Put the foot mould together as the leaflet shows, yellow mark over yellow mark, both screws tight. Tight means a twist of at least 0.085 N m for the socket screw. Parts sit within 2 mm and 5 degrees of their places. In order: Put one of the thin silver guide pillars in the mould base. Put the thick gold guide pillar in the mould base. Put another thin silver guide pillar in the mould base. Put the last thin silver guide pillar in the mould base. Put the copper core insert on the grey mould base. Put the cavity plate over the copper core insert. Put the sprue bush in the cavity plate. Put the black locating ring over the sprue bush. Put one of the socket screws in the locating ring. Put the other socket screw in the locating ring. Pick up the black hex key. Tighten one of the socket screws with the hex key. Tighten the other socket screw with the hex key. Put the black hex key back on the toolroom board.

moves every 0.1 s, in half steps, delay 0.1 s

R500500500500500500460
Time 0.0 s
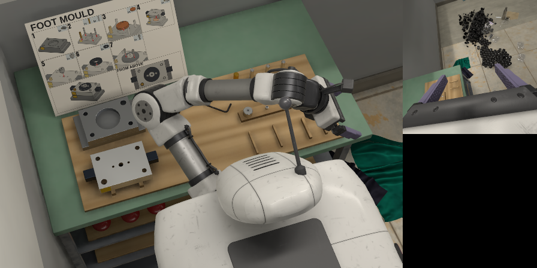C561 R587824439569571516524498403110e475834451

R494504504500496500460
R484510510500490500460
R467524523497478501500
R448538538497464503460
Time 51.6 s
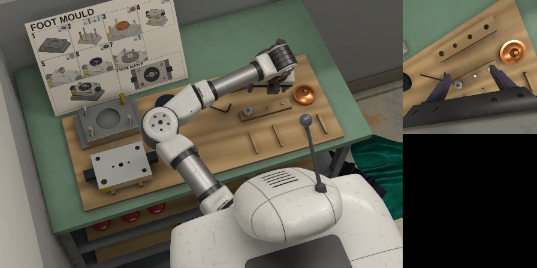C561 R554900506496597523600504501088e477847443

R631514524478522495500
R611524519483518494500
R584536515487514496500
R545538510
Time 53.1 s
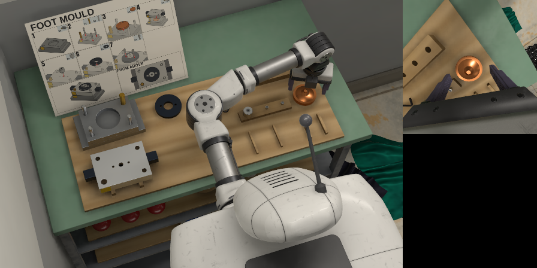C561 R582910511502600508599499484088e504855459

R496530499
R496528501
R498520499
R498510499
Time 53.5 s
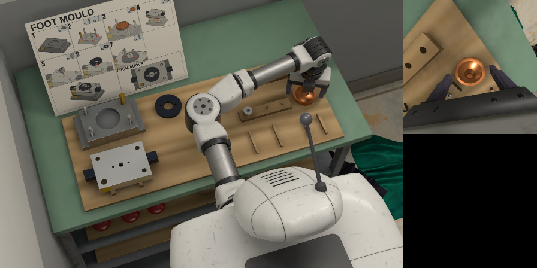C561 R581916511502600508599499484088e503858459

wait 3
R500500500500500500460
R500500500500500500460
R500500500500500500460
hold
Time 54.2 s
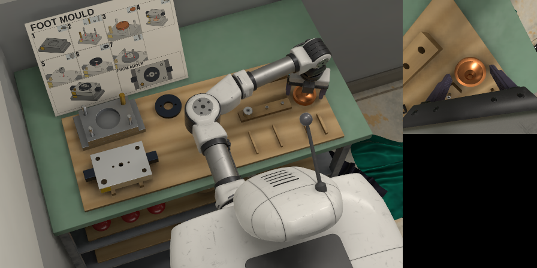C561 R581917511502600508599499484088e503859459

R499500502500500500460
R499500502500500500490
R499500502502500501490
R500500500502500501490
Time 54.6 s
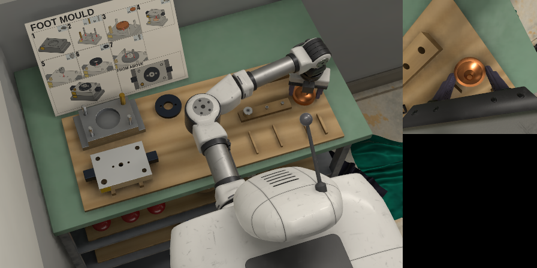C561 R581917511502600507599499484069e503859459

hold
R500500500500500500500
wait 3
R500488500
R500472500
R502442501
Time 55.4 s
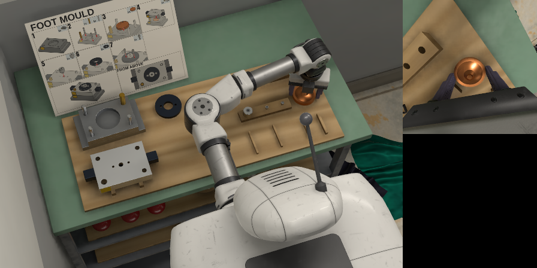C561 R581916511502600508599499484069e503859459

R498418499
R489398496500498500500
R470398495500496500500
R436420490500490500500
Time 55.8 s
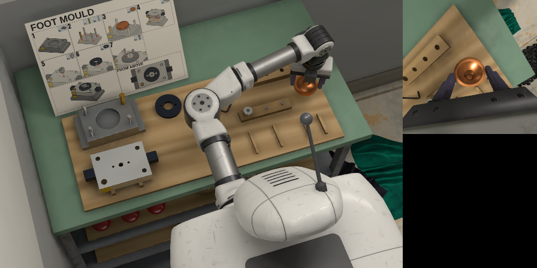C561 R580900511502600508599499485069e503852459

R401452482500484500500
R377480479500478500500
R370492479500476500500
R368496478500476500500e408508439
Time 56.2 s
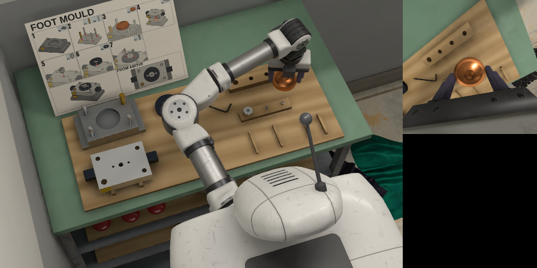C561 R560891508502600509600499496069e489846452

R368496478500478500500
R366498478498478499500
R368496478498478499500
R368496478499476502500
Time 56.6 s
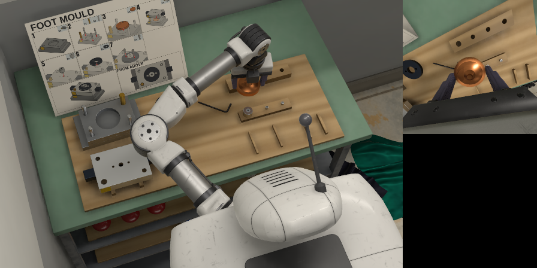C561 R533891503501600508599498512069e471847438

R368496478499476502500
R368496478499476502500
R368496478500478500500
R368494478500478500500
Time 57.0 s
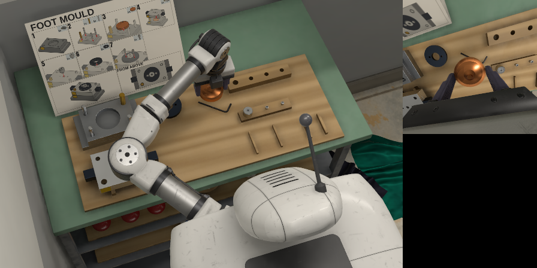C561 R507891499499600508596499528069e458848423

R368494478500478500500e463510431
R371496477500478500500
R371496477500478500500
R369494476500476500500
